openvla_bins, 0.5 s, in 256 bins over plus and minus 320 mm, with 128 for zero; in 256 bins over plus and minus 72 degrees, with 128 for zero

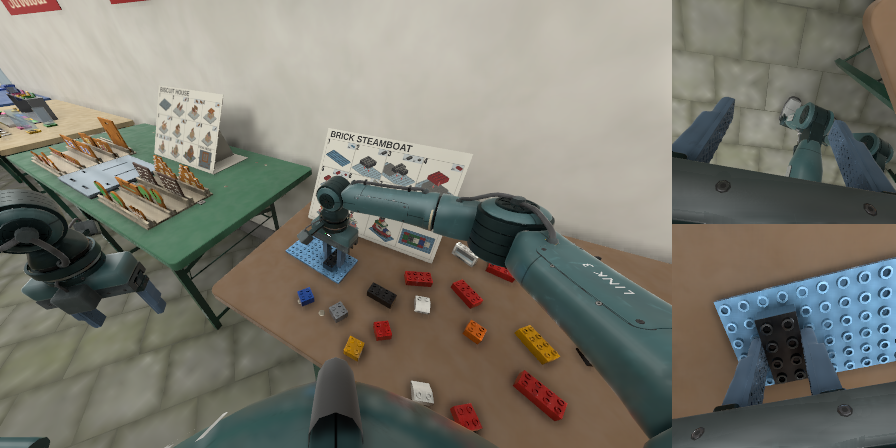R -5 94 611, -1 76 65, -81 -39 44, 31. L -367 156 396, 0 76 64, 96 -17 21, 85. Base. Head 0 40. Camera 1260, 0 -77 -64

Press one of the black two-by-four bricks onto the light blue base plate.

128 129 129 128 128 128 46 128 128 128 128 128 128 197 128 128 128 128 128
